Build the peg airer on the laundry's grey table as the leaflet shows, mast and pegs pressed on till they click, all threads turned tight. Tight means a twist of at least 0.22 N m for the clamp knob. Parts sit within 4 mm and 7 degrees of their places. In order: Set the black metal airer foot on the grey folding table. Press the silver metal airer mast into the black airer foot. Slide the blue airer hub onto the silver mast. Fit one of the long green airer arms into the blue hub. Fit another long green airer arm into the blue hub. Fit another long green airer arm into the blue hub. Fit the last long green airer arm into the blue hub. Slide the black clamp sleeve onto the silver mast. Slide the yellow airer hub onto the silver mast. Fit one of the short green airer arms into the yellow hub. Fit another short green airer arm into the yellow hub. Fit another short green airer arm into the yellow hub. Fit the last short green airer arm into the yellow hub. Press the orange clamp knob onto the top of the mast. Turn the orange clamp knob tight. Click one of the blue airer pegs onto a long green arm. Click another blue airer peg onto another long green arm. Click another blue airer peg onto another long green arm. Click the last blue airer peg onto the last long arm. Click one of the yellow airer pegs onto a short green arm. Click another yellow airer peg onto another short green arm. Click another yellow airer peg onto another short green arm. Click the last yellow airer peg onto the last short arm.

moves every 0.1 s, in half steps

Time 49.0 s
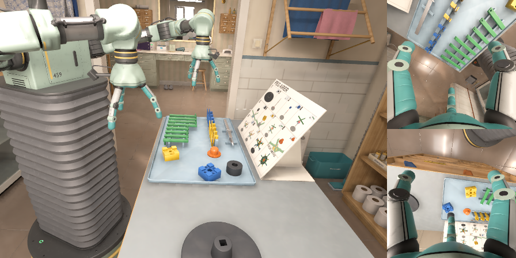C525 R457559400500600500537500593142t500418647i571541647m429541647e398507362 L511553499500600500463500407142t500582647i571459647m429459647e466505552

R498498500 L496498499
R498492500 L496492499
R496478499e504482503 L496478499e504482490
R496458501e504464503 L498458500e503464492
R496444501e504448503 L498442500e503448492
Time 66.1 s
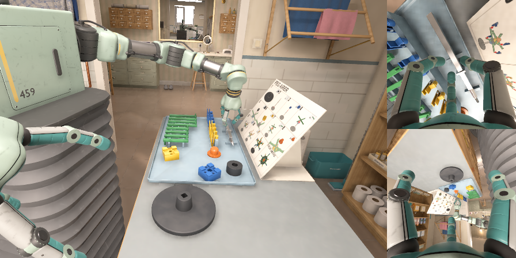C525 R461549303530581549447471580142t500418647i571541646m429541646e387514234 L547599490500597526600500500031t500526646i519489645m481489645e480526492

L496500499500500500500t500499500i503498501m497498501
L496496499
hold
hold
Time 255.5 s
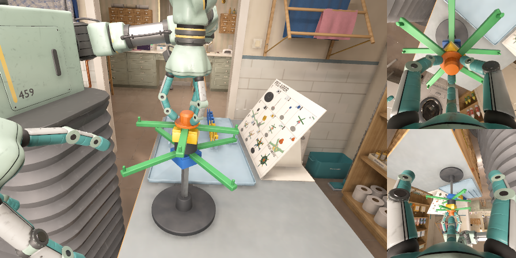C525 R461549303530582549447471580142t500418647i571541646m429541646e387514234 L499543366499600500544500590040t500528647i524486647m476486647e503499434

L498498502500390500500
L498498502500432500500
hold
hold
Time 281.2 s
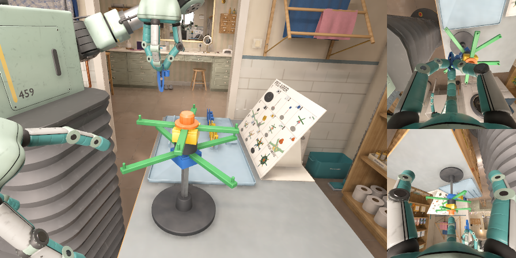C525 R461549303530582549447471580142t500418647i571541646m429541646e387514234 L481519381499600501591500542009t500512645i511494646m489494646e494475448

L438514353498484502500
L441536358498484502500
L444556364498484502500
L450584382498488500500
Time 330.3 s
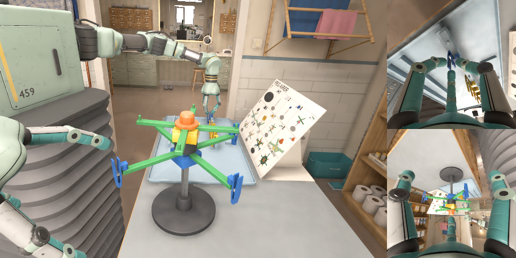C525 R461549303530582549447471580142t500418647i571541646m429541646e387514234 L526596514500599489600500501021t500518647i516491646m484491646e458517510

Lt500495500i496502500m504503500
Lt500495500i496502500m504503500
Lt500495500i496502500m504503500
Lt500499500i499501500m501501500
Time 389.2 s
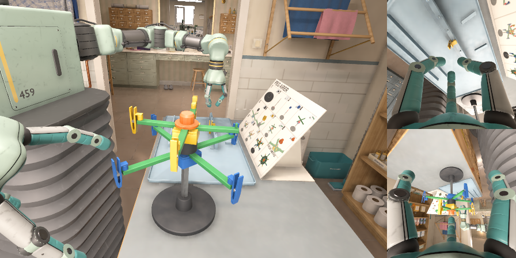C525 R461549303530582549447471580142t500418647i571541646m429541646e388515234 L525574481499600500600501494028t500522647i519489647m481489646e461511509

L500576514
L499548504
L498522500
L498506500500500498500
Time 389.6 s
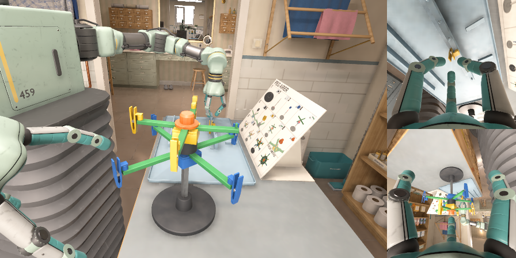C525 R461549303530582549447471580142t500418647i571541646m429541646e388515234 L526587484499600500600501501028t500522647i519489647m481489646e461514508

hold
hold
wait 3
L496496497
hold
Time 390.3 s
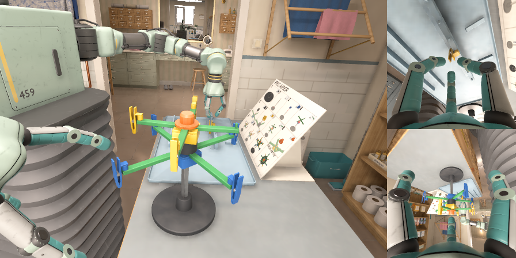C525 R461549303530582549447471580142t500418647i571541646m429541646e388515234 L526588484500600500600500501028t500522647i519489647m481489646e461515508

hold
L498496498
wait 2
L498508500500498500500
L496518499
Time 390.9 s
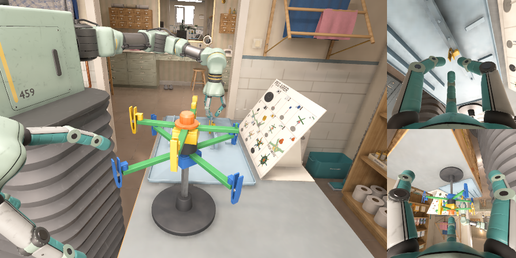C525 R461549303530582549447471580142t500418647i571541646m429541646e388515234 L526588484500600500600500501028t500522647i519489647m481489646e461515508

L496530499
L496534499500498498500e509504495
L498534500
L498526500
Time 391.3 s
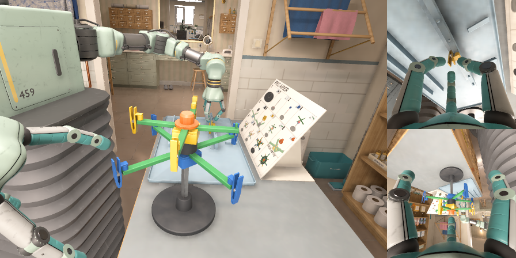C525 R461549303530582549447471580142t500418647i571541646m429541646e388515234 L526594484500600500600500502028t500522647i519489647m481489646e462516508

L498516500
hold
hold
Lt500496500i496502500m503502500
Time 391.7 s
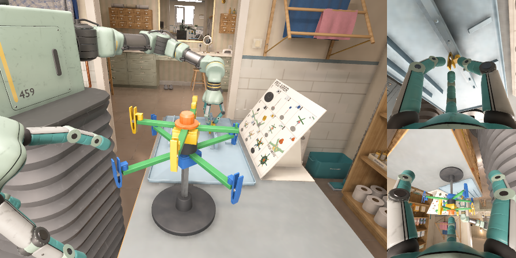C525 R461549303530582549447471580142t500418647i571541646m429541646e387515234 L526596484500600500600500502028t500522647i519489647m481489646e462516508

Lt500495500i496503500m504503500
Lt500495500i496503500
Lt500495500i496503500m504503500
Lt500495500i495503500m504503500
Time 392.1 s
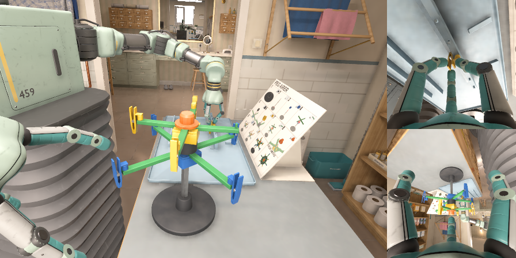C525 R461549303530582549447471580142t500418647i571541646m429541646e387515234 L526596484500600500600500502019t500517647i515491647m484491647e462516508

Lt500495500m504502500
Lt500495500i495503500m505502500
Lt500498499i496502498m503502498
Lt500494496i490506494m509506494
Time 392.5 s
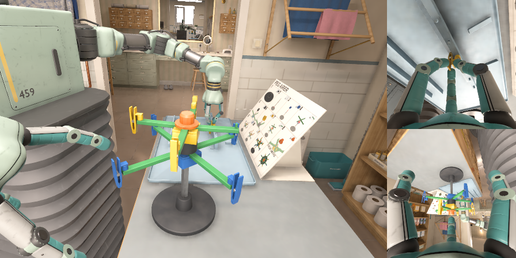C525 R461549303530582549447471580142t500418647i571541646m429541646e387515234 L526596484500600500600500502012t500513647i512493648m487493647e462516508

Lt500489493i484509489m515509490
Lt500488493i484509489m516509490
Li484508490m516508491
Li485508491
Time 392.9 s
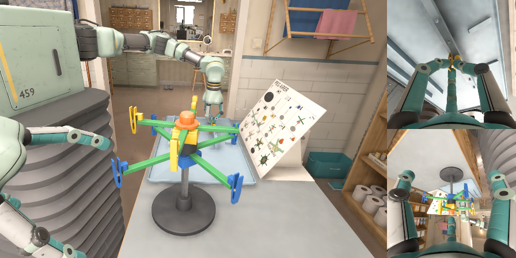C525 R461549303530582549447471580142t500418647i571541646m429541646e387515234 L526596484500600500600500502009t500512645i511494646m488494646e462516508

hold
hold
L498474500
L498446498
L499404492500506500500
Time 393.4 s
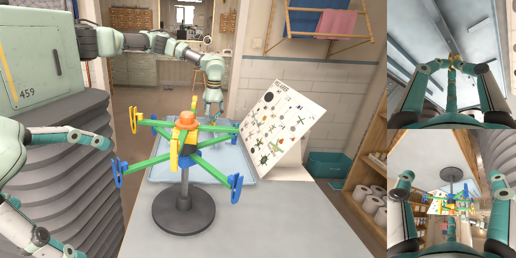C525 R461549303530582549447471580142t500418647i571541646m429541646e387515234 L526593484500600500600500502009t500512645i511494646m488494646e462515508

L499376482500514500500
L501358460500532500500
L501356433500550502500
L504364407500570502500
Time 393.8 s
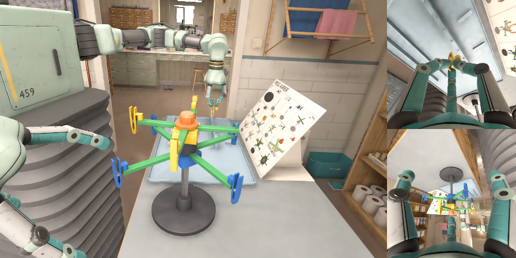C525 R461549303530582549447471580142t500418647i571541646m429541646e387515234 L526574479501600500600499490009t500512645i511494646m488494646e462509508

L505374389500584502500
L505386377500594500500
L505396369500600500500e564428436
L506404363500606500500e566426426
